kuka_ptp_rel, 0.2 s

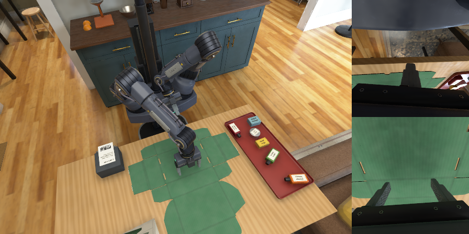R joints -27 55 -7 72 -20 53 30, 585 -10 52, 17 0 -99, -5 100 -1, 90. L joints -23 42 51 142 -74 73 133, 247 53 60, 47 17 -87, -4 98 17, 0. Torso joints 426. Base. Camera 916 -137 901, -60 16 -78, 33 94 -6

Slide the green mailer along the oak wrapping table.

R: PTP_REL {A1 0.04, A2 0.23, A3 -0.04, A4 0.15, A5 -0.03, A6 -0.38, A7 0.09}
L: PTP_REL {A1 0.02, A2 -0.10, A3 0.08, A4 0.04, A5 0.10, A6 -0.01, A7 -0.04}
L: GRIP(1.1)
